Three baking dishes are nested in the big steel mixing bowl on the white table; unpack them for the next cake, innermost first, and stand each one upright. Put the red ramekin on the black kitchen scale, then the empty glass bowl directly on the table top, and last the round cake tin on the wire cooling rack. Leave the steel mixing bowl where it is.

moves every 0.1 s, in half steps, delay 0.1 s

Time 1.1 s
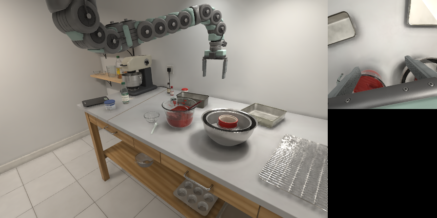C523 R571560499500600500577500436110e520482479

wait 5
Re506548492
R501500499
R515502492499502496500
R532506482498504491500
R554512468497506481500
R575516455497508473500
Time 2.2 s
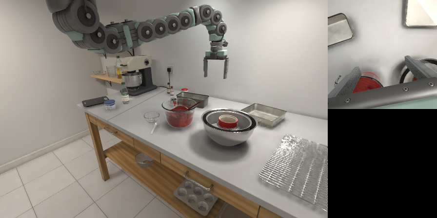C523 R574560498503600499576497436110e521484478

R578520447500508470500
R572520439505510466500
R556516437509510465500e506676401
R538512437511508467500
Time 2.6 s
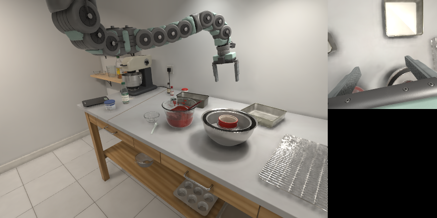C523 R590564487523597499570483431110e520495474

R517522434516508467500
R489534424522508467500
R474532413526508469500
R457528407529508472500
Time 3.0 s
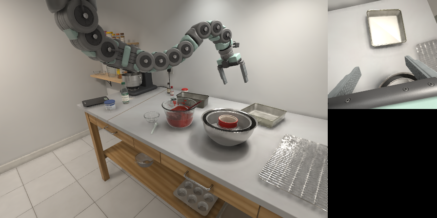C523 R596564476541591503561475425110e521520455

R443530406528510478500e438620346
R439530413528510483500e429608389
R441528421526512487500e421594423
R441532421525512492500e416582435
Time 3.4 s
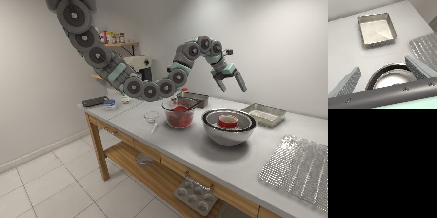C523 R587570458557581515551480417110e509545425

R436538425523512493500
R434542428520512493500e404574464
R433544434517512495500e400570495
R436544437516512497500e405558504
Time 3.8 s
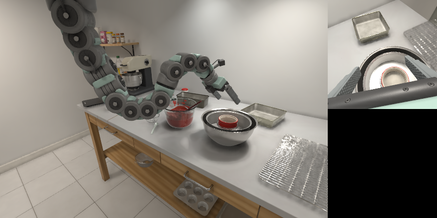C523 R574577442564574523543491410110e490561414

R445538444513512497500
R460530458509508498500
R476516476507506499500
R489506488
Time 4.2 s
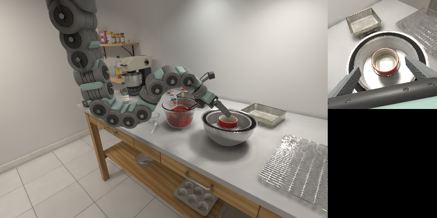C523 R562585431567570525536499407110e473571413

hold
hold
hold
R512512505
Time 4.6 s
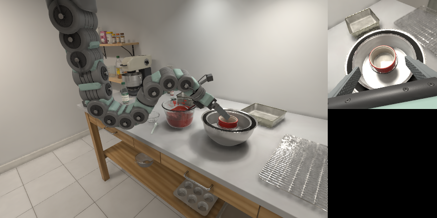C523 R561586429568569525534500406110e471572413

R526524509e509508513
R540534512e515508532
R546542515e517508546
R544542517e517506546
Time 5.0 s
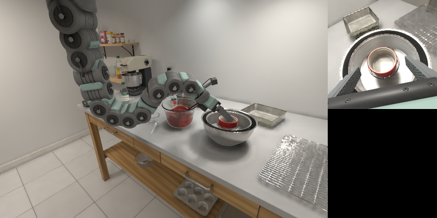C523 R567591431567569525534500406110e473573416

R536536513e512502540
R528528510e509500535
R522520510e507498532
R512512505e503498521
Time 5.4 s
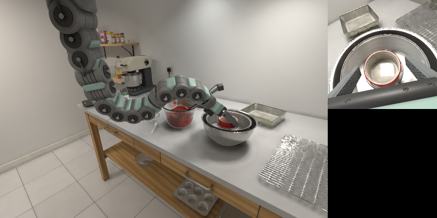C523 R574598434567569525534500406110e477573424

hold
hold
R500500500499500499469
hold
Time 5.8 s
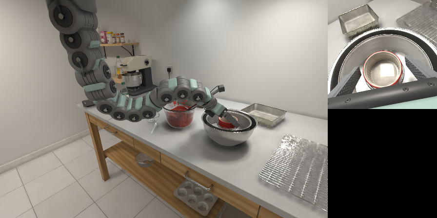C523 R575599434568569525534500406110e478573427

hold
hold
hold
hold
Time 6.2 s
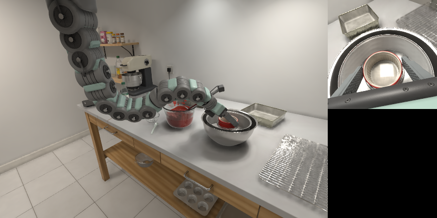C523 R575599434568569525534500406090e477573427

hold
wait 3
R500494500
R500490500
hold
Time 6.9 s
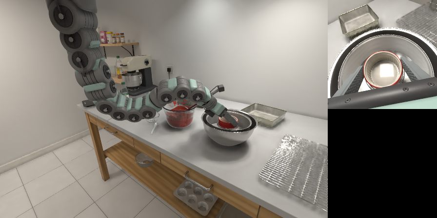C523 R575599434568569525534500406089e477573427

hold
R500498500
hold
hold
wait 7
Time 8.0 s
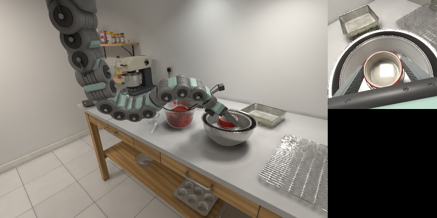C523 R575598434568569525534500406089e478572427

hold
hold
hold
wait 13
R500478500
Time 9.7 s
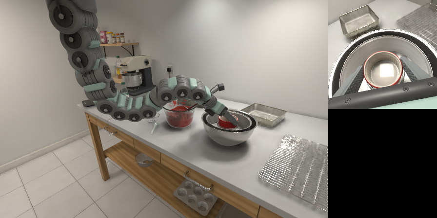C523 R575598434568569525534500406089e478572427

R500456500
R501430504
R495416512501498501500e530448527
R487410533500494500500e522434558
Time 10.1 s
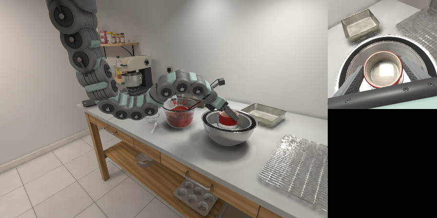C523 R575590435568569524534500406089e480568428

R480418558500490500500e509430580
R470432580501488501500e495432590
R464440588501488501500e482434594
R457450597500486500500e470434596
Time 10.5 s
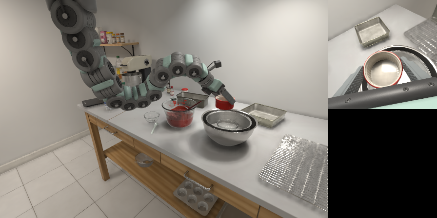C523 R571573445567569528539500408089e483555443

R457458599500486500500e463436591
R459472587500486500500e457438581
R466482570500488500500e450424576
R468488563500490500500e445410570
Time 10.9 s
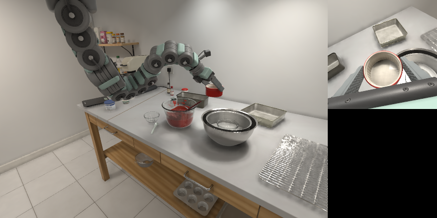C523 R563564464564569535548500412089e475542461

R462492574499490501500e441422560
R448498589497486503500e438458547
R440498598499484501500
R443500599501486499500
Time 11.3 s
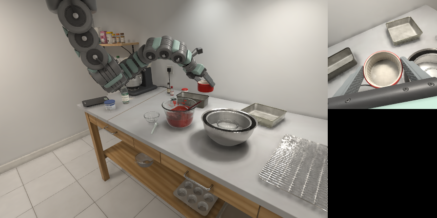C523 R554563479560570540555500417089e463527474

R445502597501486499500e443518526
R442502597503484500500e454542517
R440502598503484500500e464552513
R443502599500484500500
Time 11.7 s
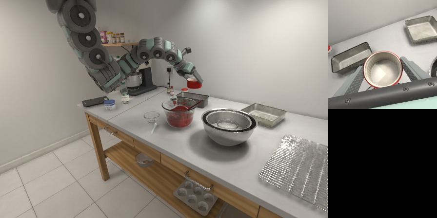C523 R542563500556569546564500423089e451531480

R445502594500484500500e459512517
R448498589503486500500e468514515
R459500568501488499500e480518510
R473500548500492500500
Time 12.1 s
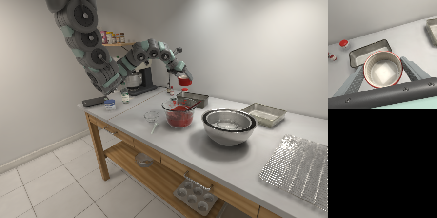C523 R530564520550569552572500430089e444536483

R484500525500496500500
hold
hold
hold
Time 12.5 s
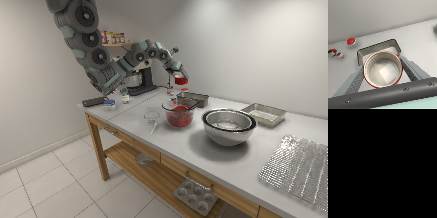C523 R526564527548569554574500433089e441537484

R501498501
B500501500
B498505500
B495511500
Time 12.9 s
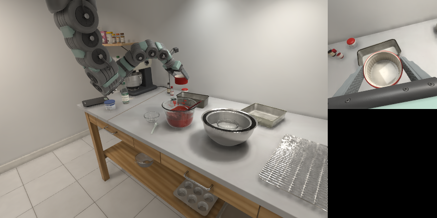C523 R526564527548569554574500433089e441537485

B492518500
B489525500
B487532500
B484538500
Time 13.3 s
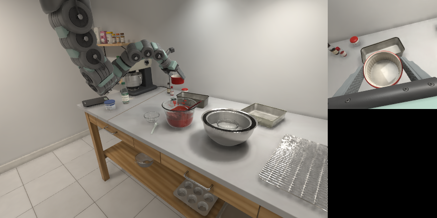C523 R519564529548569554574500433089e434537487

B481544500
R499500499 B479549500
B478553499
B476556499
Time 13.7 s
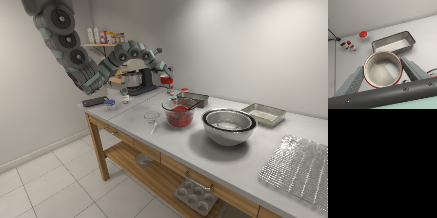C523 R499564536548569554574500433089e414537494

B475559500
B474562500
B473564500
B472564500
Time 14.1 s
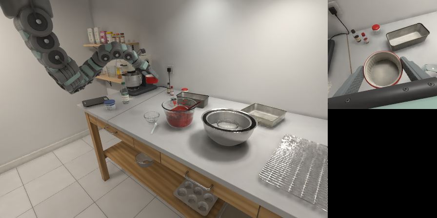C523 R473564545549569554574500433089e388537503

B473564500
B473564499
B474563499
B474560500
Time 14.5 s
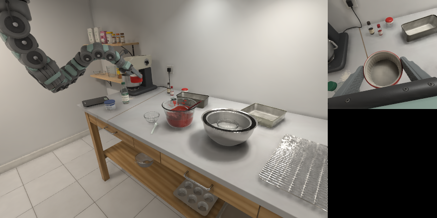C523 R443564555549569554574500433089e358537513

B476557500
B477553500
B479549500
B481544500
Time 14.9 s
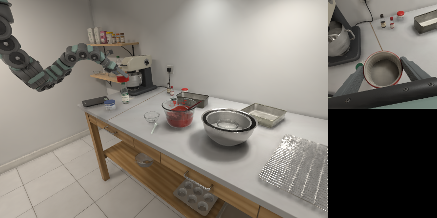C523 R417564564549569554574500433089e332537522

B484539500
B486533500
B489527500
B492520500
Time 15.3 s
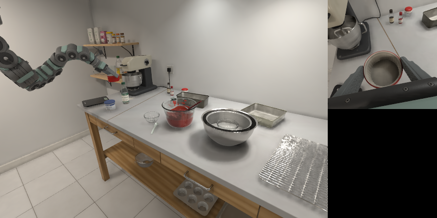C523 R399564570549569553574500433089e314537528

B494513500
B497506500
hold
hold
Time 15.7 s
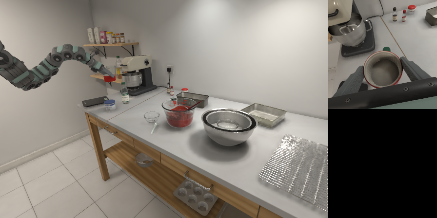C523 R392564572549569553574500433089e307537531

hold
hold
R481500509500496500500
R456502520500490500500
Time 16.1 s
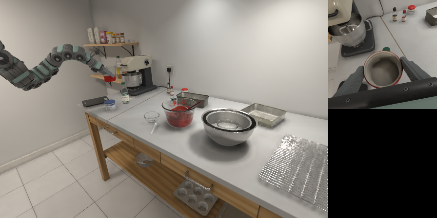C523 R393564572549569553574500433089e307537531

R429506534500486500500
R411508545500482500500
R396510552500478500500
R392510553500476500500
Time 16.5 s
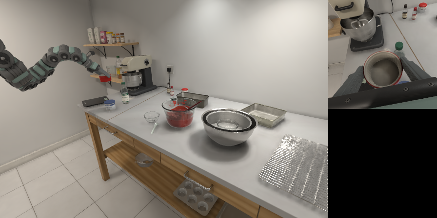C523 R379565579543569558580500440089e298538531

R394512552500476500500
R395516551500476500500
R398530548500478500500e443520481
R404546546501480501500e458544474
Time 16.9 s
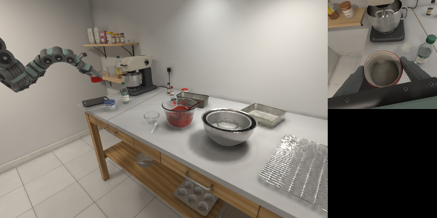C523 R357568590533569564589499455089e284539529

R422568535501484501500e466554468
R440584526500486500500e478562463
R464596516e492570461
R484606503500496500500e499566460
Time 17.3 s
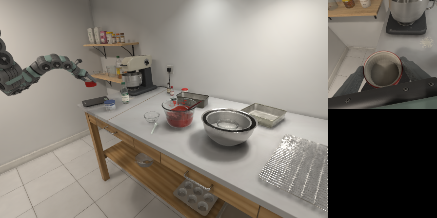C523 R340581598525569568594500466089e276549523

R497608500e502556466
R499604499e503550473
R500586497
R500566497
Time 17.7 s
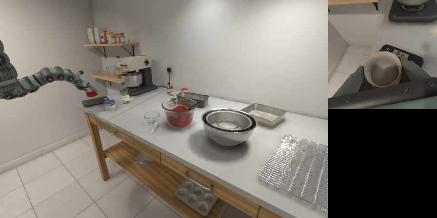C523 R338603599524569568595500468089e276561516

R504542499
R501528499
R503512497
hold
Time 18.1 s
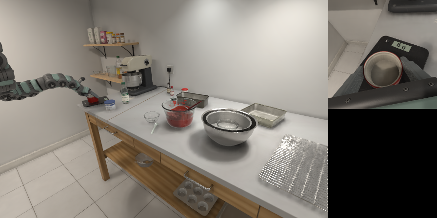C523 R338613599524569568595500468089e277566514

hold
hold
R500502500500500500515
hold
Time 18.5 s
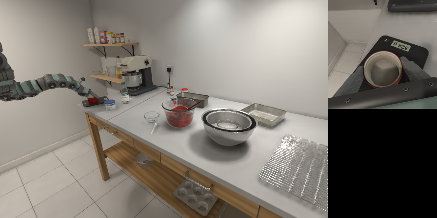C523 R338614598524569568595500468089e277566514

hold
hold
hold
hold
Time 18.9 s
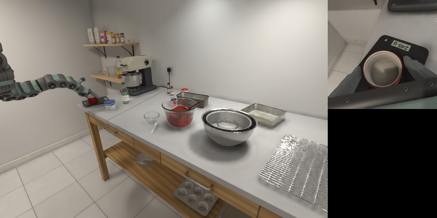C523 R338614598524569568595500468104e277567514

R500496500500500500506
R499484496
R498466491
R498444486
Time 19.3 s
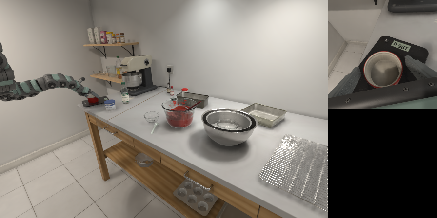C523 R338613598524569569595500468110e276566514

R497426484e493466507
R505412488e502464514
R513404494e513462526
R523398498
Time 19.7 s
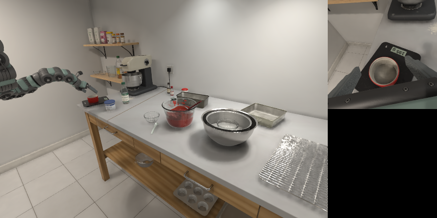C523 R338598595524569569595500468110e275559515

R521402500
R523406501
R517420501499500501500e513440542
R514440501e502436536
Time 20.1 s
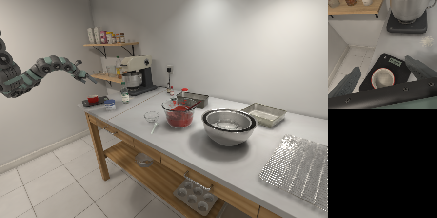C523 R342578594524569569595500467110e279550522

R508460500e496446525
R507480499e498470513
hold
hold
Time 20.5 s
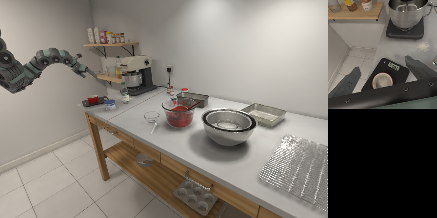C523 R344569594524569568595500467110e279540527

R500500500
hold
B500499500
B501495500
B501490500
B501485500
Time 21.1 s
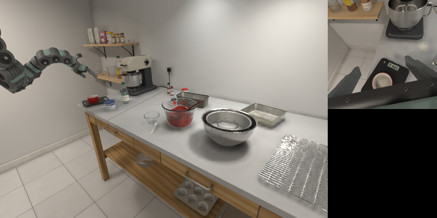C523 R345569594524569568595500467110e280540527

B502480500
B502476500
B503471500
B503466500
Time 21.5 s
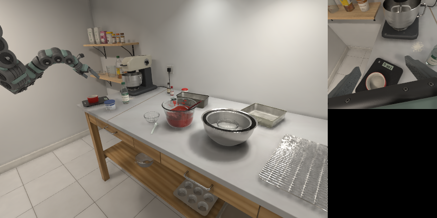C523 R352569589524569568594500467110e286540522

B504462500
B504458500
B504454500
B504450500
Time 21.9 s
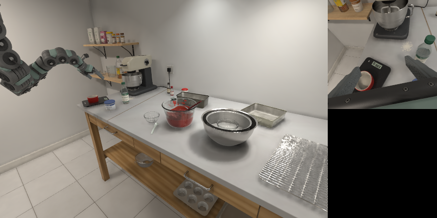C523 R365569579524569568594500467110e300540512

B505446500
B506443500
B506440500
B506438500
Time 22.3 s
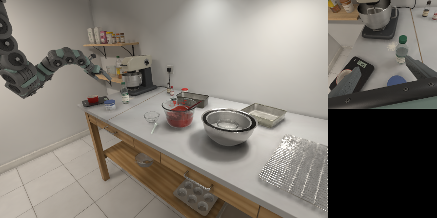C523 R384569565524569568594500467110e319540498

B506435500
B506433500
B506431500
B506430500
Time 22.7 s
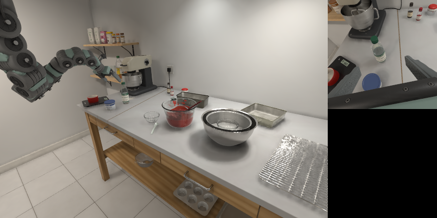C523 R407569547524569568594500467110e342540481

B507429500
B507428500
B507427500
B507427500
